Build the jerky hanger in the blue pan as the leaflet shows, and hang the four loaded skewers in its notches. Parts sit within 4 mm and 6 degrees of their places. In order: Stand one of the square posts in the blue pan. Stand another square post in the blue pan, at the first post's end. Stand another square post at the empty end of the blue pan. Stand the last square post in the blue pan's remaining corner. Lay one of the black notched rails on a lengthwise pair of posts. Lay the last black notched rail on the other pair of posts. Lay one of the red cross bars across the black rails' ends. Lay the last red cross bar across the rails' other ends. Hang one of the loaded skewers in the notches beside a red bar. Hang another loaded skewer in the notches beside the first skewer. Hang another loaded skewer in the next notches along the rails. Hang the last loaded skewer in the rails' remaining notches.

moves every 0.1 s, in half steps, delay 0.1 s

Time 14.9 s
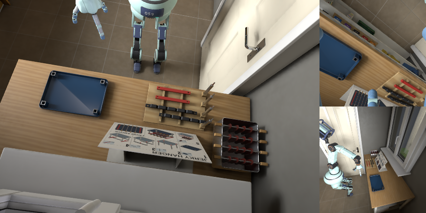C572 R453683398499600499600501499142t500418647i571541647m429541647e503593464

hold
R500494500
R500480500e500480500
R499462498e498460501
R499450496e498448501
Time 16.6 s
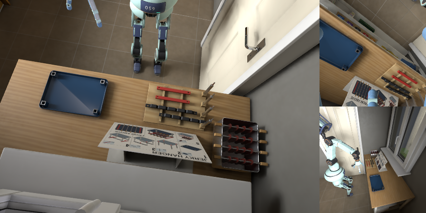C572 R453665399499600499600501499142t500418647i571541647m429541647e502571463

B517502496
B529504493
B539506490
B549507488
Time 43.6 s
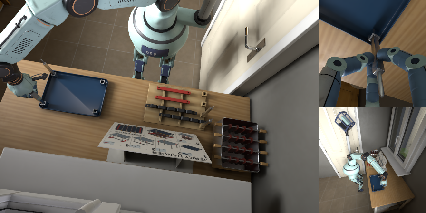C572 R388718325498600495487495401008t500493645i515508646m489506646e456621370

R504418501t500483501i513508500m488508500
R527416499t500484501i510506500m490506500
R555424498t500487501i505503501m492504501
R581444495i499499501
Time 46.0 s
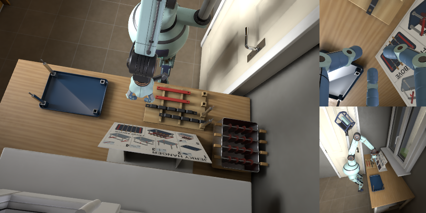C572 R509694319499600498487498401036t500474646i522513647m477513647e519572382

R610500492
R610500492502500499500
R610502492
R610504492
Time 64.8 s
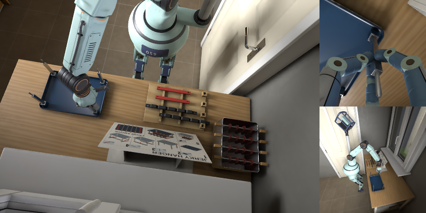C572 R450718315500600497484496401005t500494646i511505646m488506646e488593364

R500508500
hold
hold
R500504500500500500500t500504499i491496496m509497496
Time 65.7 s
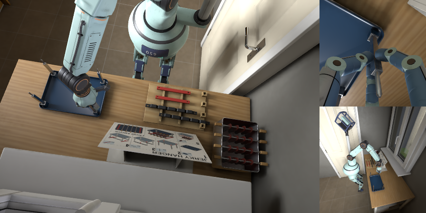C572 R450716315499600496484496401009t500492646i513506647m486507647e489591365

R512422499t500478501i515510500m485510500
R528430497502500501500m490507501
R556450494503500503500
R580472491503498503500
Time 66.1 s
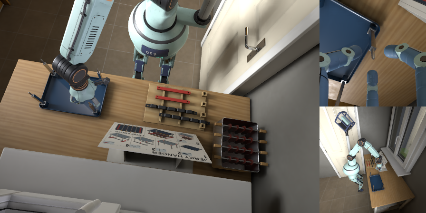C572 R453700315499600496484496401044t500471647i526514646m473515646e495583371

R595496492t500499500
R601514492502500501500
R604526494
R600534495
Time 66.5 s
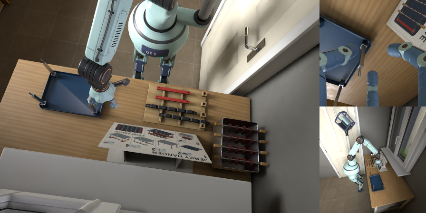C572 R473698313496600498485497401048t500468647i528516646m472516647e505579373

R597538493500500500500
R597538493
R599540493500500500500
R597542493
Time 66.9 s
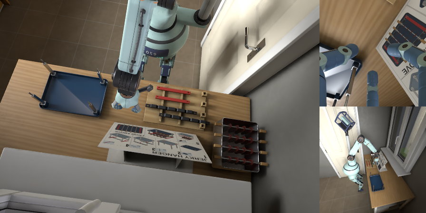C572 R495706312495600498485498401048t500468647i528516646m472516647e513579369

R597542493502498499500
R597542493502498501500
R597542493
R597542493500500500500
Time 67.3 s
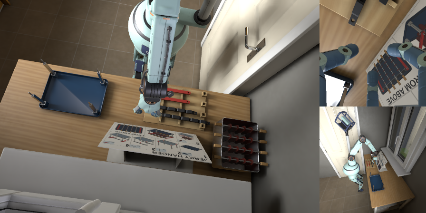C572 R516715310494600500486499401048t500468647i528516646m472516647e522583363

R597542493500500500500
R597542493500500500500
R598544495
R597544493500500500500
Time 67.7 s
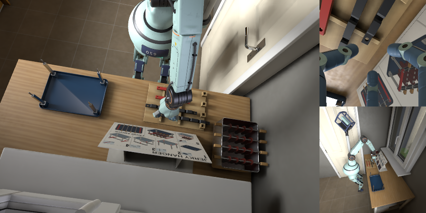C572 R537724308493600500486499401048t500468647i528516646m472516647e533590356

R592540495501500502500
R585536494
R565528495
R543520497
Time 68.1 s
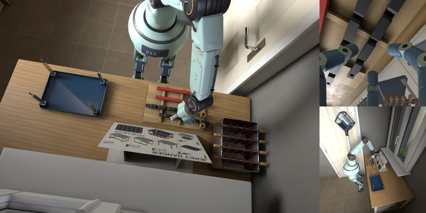C572 R557733307492600501485500401048t500468647i528516646m472516647e546598350

R520510499
hold
hold
R500500500502498499500
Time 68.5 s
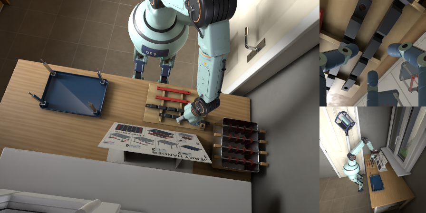C572 R563736307492600500486499401048t500468647i528516646m472516647e549601349

R500500500
R500500500500500500500
hold
hold
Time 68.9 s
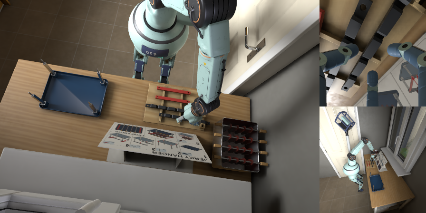C572 R563736307492600501486500401048t500468647i528516646m472516647e549601349

R499506498t500505500i496498500m505498500
R501512498
R501514498t500505500i496498500m505497500
R502510499t500503500i496498500m503498500
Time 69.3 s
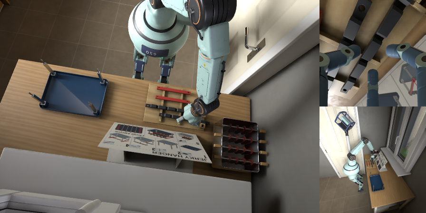C572 R564737306492600501486500401040t500472647i525515646m476514647e549602348

R500512500t500503499i496498499m504497499
R500514500t500501500i498499500m501499500
R500516500i499499500
R500516500
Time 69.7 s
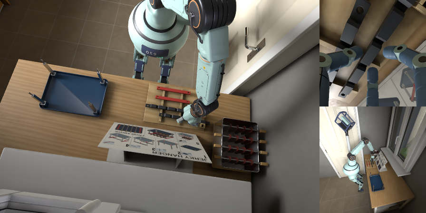C572 R564740306492600501486500401034t500475646i522513646m479512646e550604347

R500512500
R500508500
hold
hold
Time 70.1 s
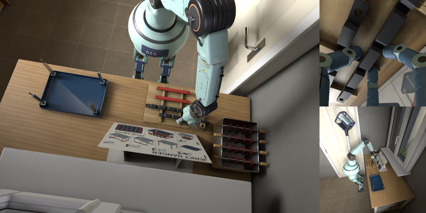C572 R564742306492600501486500401034t500475647i522512646m479512647e550606346

Rt500505500i495497500m504498500
Ri492495500
Rt500505500i496498500m505498500
Rt500505500i496498500m505498500
Rt500501500i499500500m504497500
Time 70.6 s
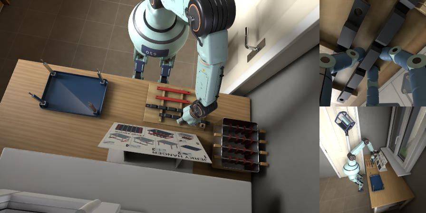C572 R564742306492600501486500401024t500479647i517510647m483510647e550606346

Rt500503499i496498499m503498499
Rt500506497i492495496m506496496
Rt500507497i492494496m506495496
Rt500508497m506495497
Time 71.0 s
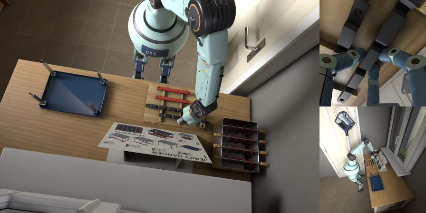C572 R564742306492600501486500401018t500481647i513509646m486509646e550606346

Rt500508497m504495498
R500500500i497495498
Ri497494498
hold
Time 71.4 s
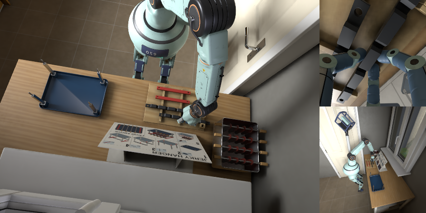C572 R564743306492600501486500401016t500481647i512509645m488509645e550606346

R500498500m502495498
R500486500
R500474500
R498466501i498494498
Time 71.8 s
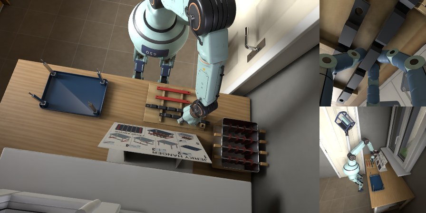C572 R564741306492600501486500401016t500481647i512508645m487509645e550605346

R494464500
R472468503m501494498
R446468508
R422466510
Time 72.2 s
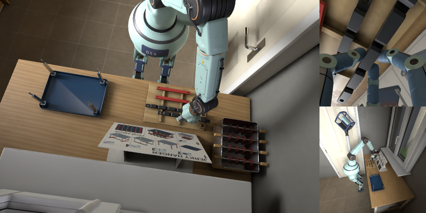C572 R559734307492600501486500401016t500481647i512508645m487508645e548599350

R406464512i499493498m501495499
R400464514t500508497i495496497m505497498
R398466514
R398468514500500500500
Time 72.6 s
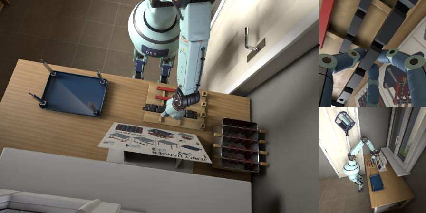C572 R539726310493600501486500401016t500480647i512508645m488509645e536591354

R400468512
R400466512i496495498m503495498
R398466512502500499500
R398466514
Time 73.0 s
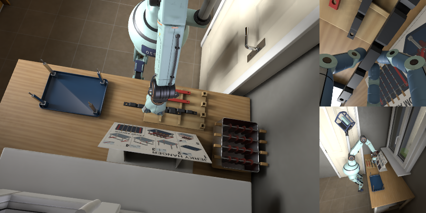C572 R517719313493600500486499401015t500481647i511509645m489509645e524585360

R398468514499500498500
R400468512
R397468510499502498500
R397466508
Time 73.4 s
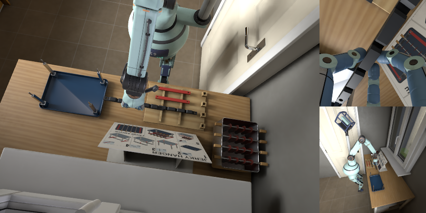C572 R495712316495600500486500401015t500481647i511509645m489509645e514581366

R399466508502500499500
R398468506502500499500
R396468504499500498500
R397470502
